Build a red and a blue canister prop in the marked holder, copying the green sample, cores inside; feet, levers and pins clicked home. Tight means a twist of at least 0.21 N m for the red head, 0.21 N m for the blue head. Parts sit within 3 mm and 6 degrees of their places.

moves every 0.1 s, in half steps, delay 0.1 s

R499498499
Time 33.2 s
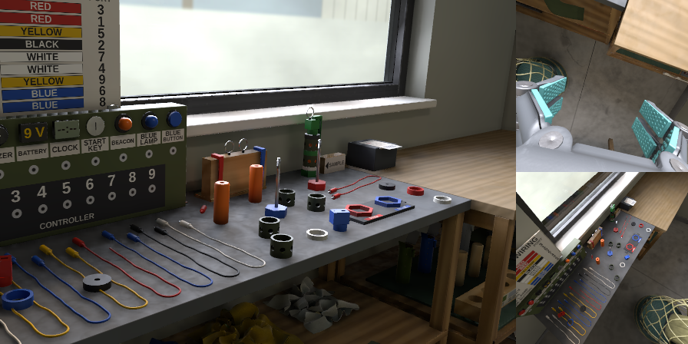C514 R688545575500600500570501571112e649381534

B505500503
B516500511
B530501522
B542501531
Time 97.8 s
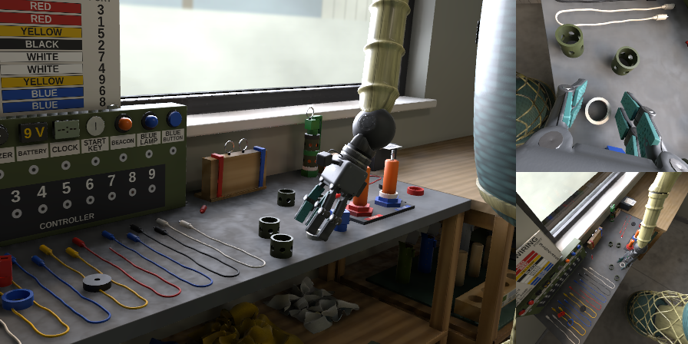C514 R533597534451586487474500596060e580435581

hold
hold
R500500500500500500460
R500500500500500500460
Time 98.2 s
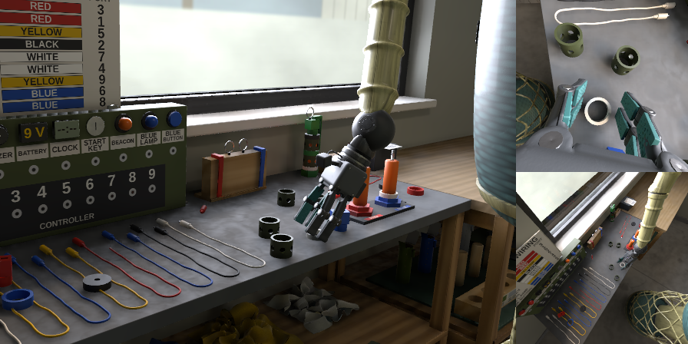C514 R533597534451586487473500596060e580435581

R499500498500500500460
R499500498500500500460
R500496500500500500490
R501480502500500500490
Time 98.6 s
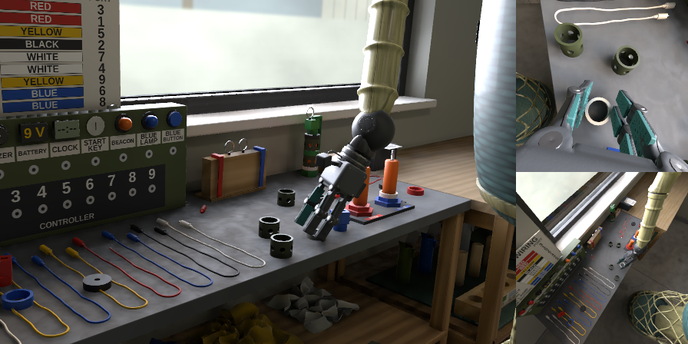C514 R533597534451586487473500596043e580435581

R504460502500502500490
R512440516500508500500
R525430532500514500500
R537430547500520500500
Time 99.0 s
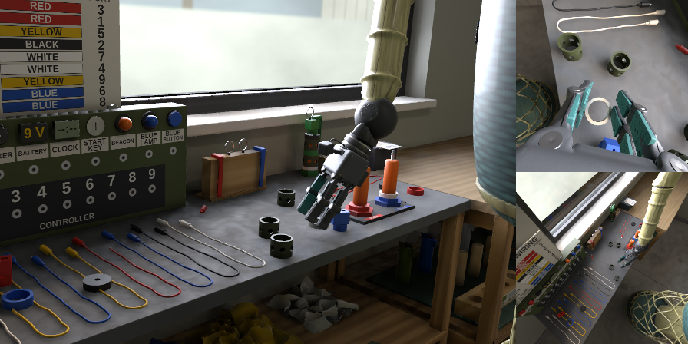C514 R535587536451586489477500597043e588423580

R544434557500524500500
R546436565500528500500
R547436567500528500500
R548438564502528499500
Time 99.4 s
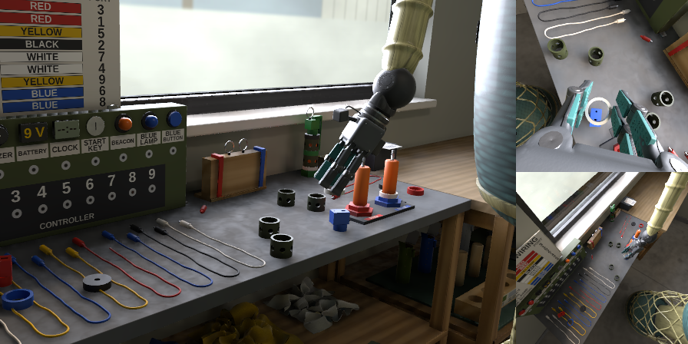C514 R545573550449586498496500600043e608409579

R549438563502528499500
R543444558502526499500
R539454553499524498500
R537474550499522498500
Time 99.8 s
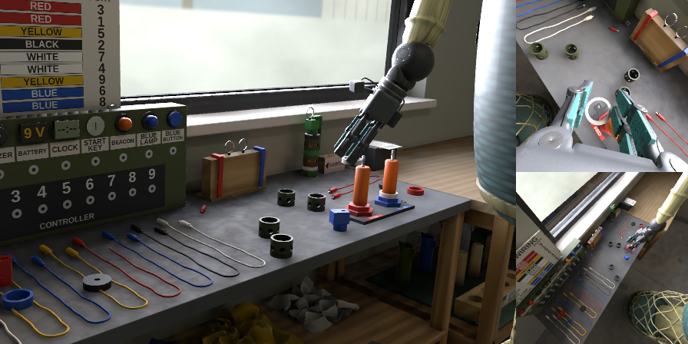C514 R554560563450586508515500599043e623396573

R535490548502520499500
R528500539502516499500e524500499
R519504528500512500500e518502501
R510502515e506502501
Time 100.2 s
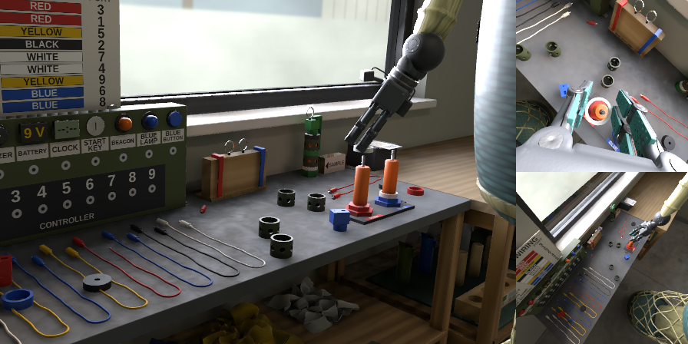C514 R561558572452586514529500596043e630395573

R502498503502502499500e499498498
R499498498e497498500
Re497500500
hold
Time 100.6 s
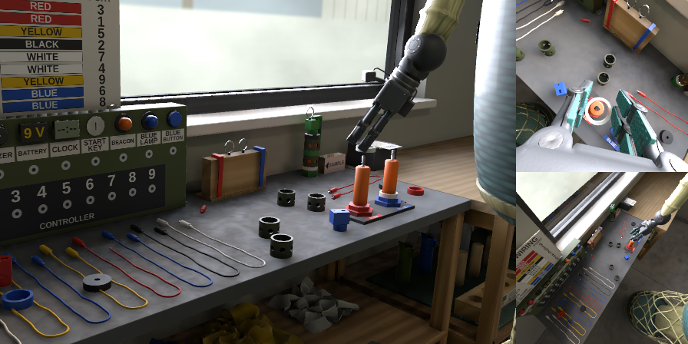C514 R562558574452586516530500595043e630395573

hold
R500518500
R497538500
R497544500
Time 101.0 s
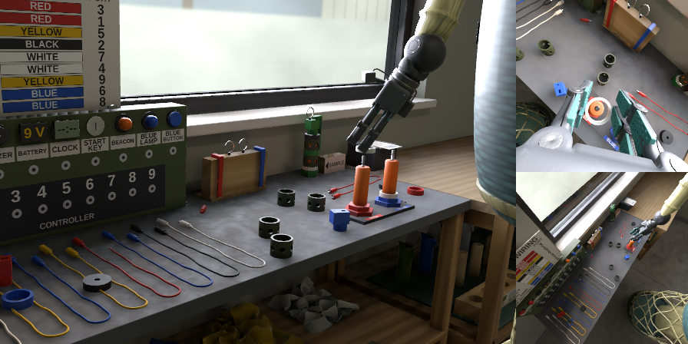C514 R562561574452586515530500595043e628399575

R498540501
R502538499
R500538497
R500554497
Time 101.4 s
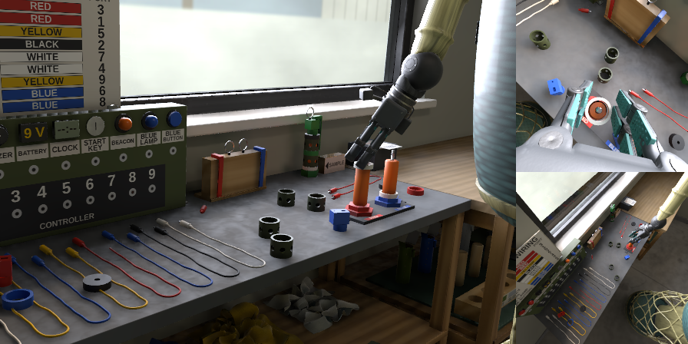C514 R562570574452586515530500595043e625408580

R499574498
R500576500
R502564499
R502546499
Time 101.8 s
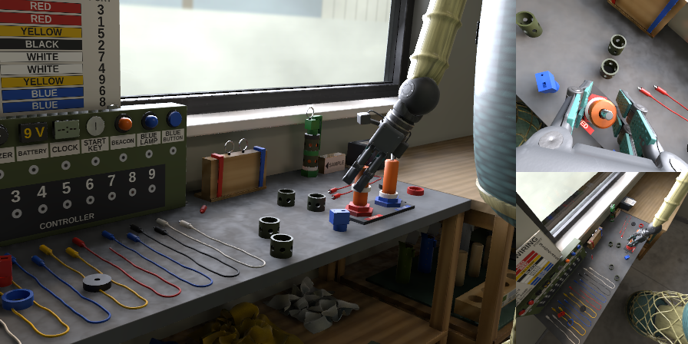C514 R561585574452586515530500595043e621423587

R500528497
R500512497
hold
hold
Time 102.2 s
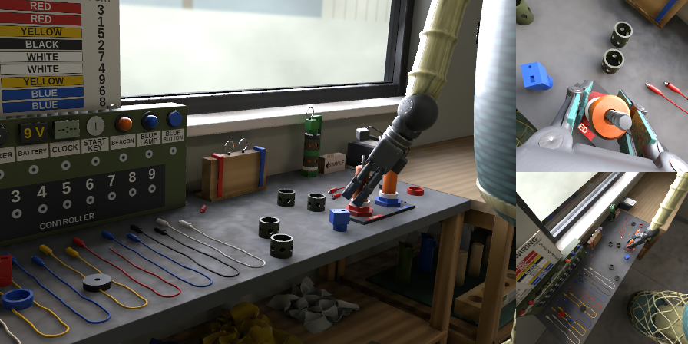C514 R562590574452586515530500595043e621427588

hold
R500502500500500500537
hold
hold
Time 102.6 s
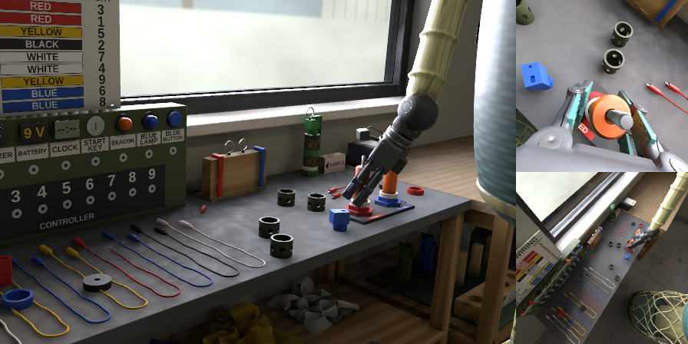C514 R562590574452586515530500595046e621427588

hold
hold
hold
R499488498
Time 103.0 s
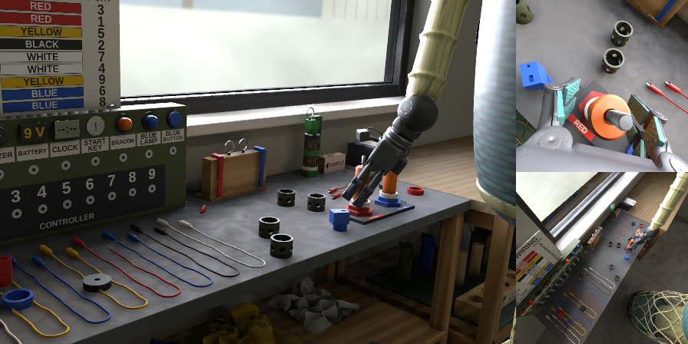C514 R562591574452586515530500595080e621427588

R496470501499502498500
R484460505498506494500
R464460513496512488500
R451468518494518482500
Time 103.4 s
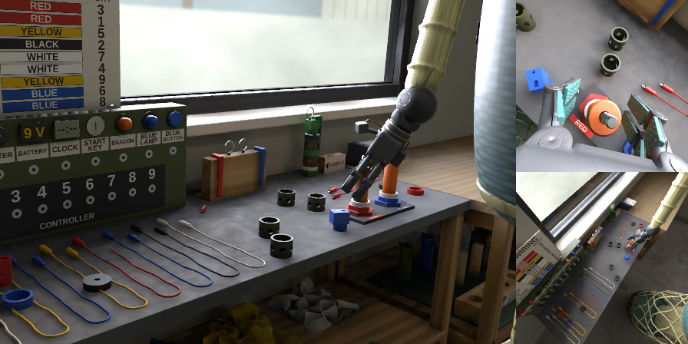C514 R560585575455588516533500594080e613417584

R442476523491520479500
R443486522491520479500
R450492521492518483500
R452502520492518483500
